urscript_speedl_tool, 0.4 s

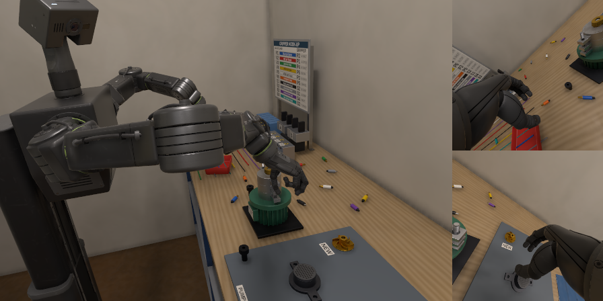R 122 398 682, -1 100 0, 100 1 -8, 35, tips 13 15 104, 20 63 105, 6 63 105, -8 34 55, -18 33 50. L -73 364 1098, 0 100 0, -98 0 -22, 38, tips 12 -14 104, 20 -65 106, 6 -65 106, -9 -34 55, -18 -33 50. Base. Camera 604, -3 37 93, 100 9 0

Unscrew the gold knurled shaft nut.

speedl(in_tool([0.217, -0.060, -0.025, 0.01, 0.00, 0.37]), a=5) # right
rq_move(137) # right
set_thumb([0.000, 0.004, -0.001]) # right
set_index([0.000, -0.001, 0.001]) # right
set_middle([0.000, 0.000, -0.003]) # right
set_ring([0.002, 0.000, 0.001]) # right
set_little([0.000, 0.000, 0.000]) # right
speedl(in_tool([-0.002, 0.000, 0.000, 0.00, 0.00, 0.00]), a=5) # left
rq_move(133) # left
set_thumb([0.000, 0.000, 0.000]) # left
set_index([0.000, 0.000, 0.000]) # left
set_middle([0.000, 0.000, 0.000]) # left
set_ring([0.000, 0.000, 0.000]) # left
set_little([0.000, 0.000, 0.000]) # left
set_base([0.000, 0.000, 0.000])
